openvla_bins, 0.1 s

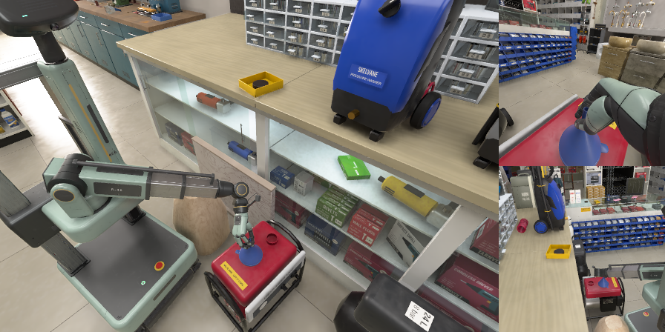R 8 331 1071, 43 84 35, -42 52 -74, 3, tips 14 35 124, 20 50 125, 3 57 125, -13 49 122. Camera 1437, -4 -74 -67

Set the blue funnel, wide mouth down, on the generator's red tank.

128 127 129 128 128 128 0 128 124 129 128 129 128 127 130 130 128 128 128
